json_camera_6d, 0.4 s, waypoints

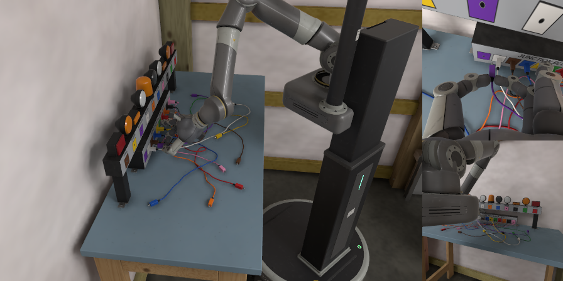R -174 15 1390, -72 47 51, 5 -70 71, 6, tips 0 -16 158, 30 103 173, 0 13 160, -30 98 175. Base. Camera 1778, 0 -80 -60
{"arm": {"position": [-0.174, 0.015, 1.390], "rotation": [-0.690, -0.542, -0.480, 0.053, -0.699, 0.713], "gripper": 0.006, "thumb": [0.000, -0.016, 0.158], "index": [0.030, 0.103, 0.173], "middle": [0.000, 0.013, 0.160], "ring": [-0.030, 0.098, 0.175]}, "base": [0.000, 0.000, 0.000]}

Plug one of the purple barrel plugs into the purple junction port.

{"arm": {"position": [-0.196, 0.058, 1.389], "rotation": [-0.652, -0.612, -0.448, 0.168, -0.693, 0.701], "gripper": 0.000, "thumb": [0.000, -0.006, 0.152], "index": [0.030, 0.108, 0.170], "middle": [0.000, -0.003, 0.151], "ring": [-0.030, 0.098, 0.175]}, "base": [0.000, 0.000, 0.000]}
